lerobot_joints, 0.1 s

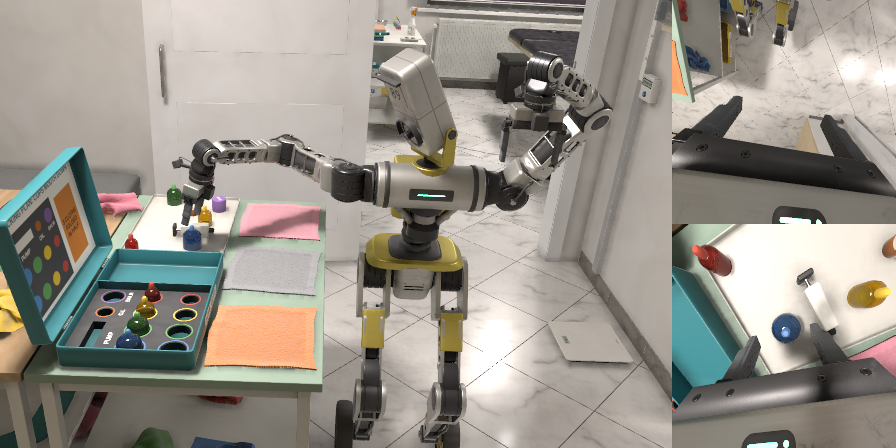R joints 92 147 -81 102 -102 92 57, -16 -669 107, -6 -25 -97, -97 24 0, 70. L joints -13 147 61 86 -30 115 -130, 287 184 441, 0 0 -100, 0 100 0, 110. Torso joints 328. Base. Camera 1758 -276 955, -90 1 -43, -1 100 5
{"right_j1.pos": 91.7, "right_j2.pos": 146.8, "right_j3.pos": -80.8, "right_j4.pos": 101.6, "right_j5.pos": -102.2, "right_j6.pos": 92.3, "right_j7.pos": 57.5, "right_grip.pos": 64, "left_j1.pos": -12.6, "left_j2.pos": 146.7, "left_j3.pos": 61.4, "left_j4.pos": 85.7, "left_j5.pos": -29.7, "left_j6.pos": 115.1, "left_j7.pos": -130.4, "left_grip.pos": 100, "t1.pos": 327.7, "forward.pos": 0.0, "left.pos": 0.0, "turn_left.pos": 0.0}

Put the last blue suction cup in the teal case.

{"right_j1.pos": 93.6, "right_j2.pos": 146.7, "right_j3.pos": -81.8, "right_j4.pos": 101.8, "right_j5.pos": -103.7, "right_j6.pos": 92.6, "right_j7.pos": 57.2, "right_grip.pos": 64, "left_j1.pos": -12.6, "left_j2.pos": 146.6, "left_j3.pos": 61.3, "left_j4.pos": 85.8, "left_j5.pos": -29.7, "left_j6.pos": 115.0, "left_j7.pos": -130.3, "left_grip.pos": 100, "t1.pos": 328.4, "forward.pos": 0.0, "left.pos": 0.0, "turn_left.pos": 0.0}
